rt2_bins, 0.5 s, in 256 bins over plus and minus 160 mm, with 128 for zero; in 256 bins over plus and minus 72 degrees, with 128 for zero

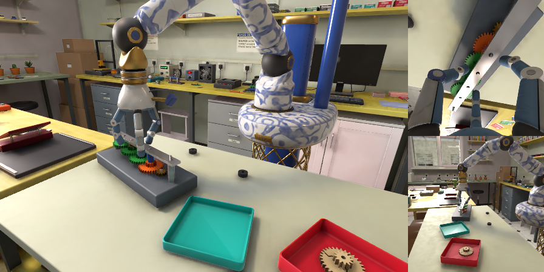R 576 -159 95, 0 0 -100, 99 -17 0, 74, tips 0 -23 146, 49 28 147, -49 28 147. Camera 945 296 327, -77 -53 -36, -57 82 1

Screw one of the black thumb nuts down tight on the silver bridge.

0 105 132 157 128 128 139 166 128 126 128 115 120 128 141 120 128
